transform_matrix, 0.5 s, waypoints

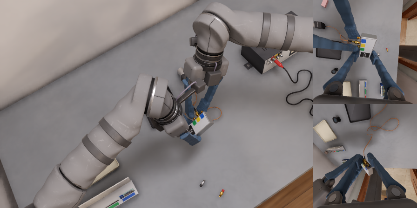R 531 -16 176, -21 33 -92, 0 -94 -33, 18. L 490 22 156, 1 -31 -95, -100 1 -1, 37. Camera 113 148 967, 52 -8 -85, -37 -92 -14
right matrix: 0.978 -0.005 -0.206 0.531 0.065 -0.943 0.328 -0.016 -0.196 -0.334 -0.922 0.176; gripper: 0.018
left matrix: -0.011 -1.000 0.007 0.490 -0.952 0.008 -0.307 0.022 0.307 -0.010 -0.952 0.156; gripper: 0.037

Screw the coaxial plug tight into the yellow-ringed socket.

right matrix: 0.978 -0.005 -0.208 0.531 0.126 -0.781 0.612 -0.017 -0.165 -0.624 -0.763 0.175
left matrix: -0.012 -1.000 0.005 0.490 -0.797 0.007 -0.603 0.013 0.603 -0.011 -0.797 0.145; gripper: 0.020
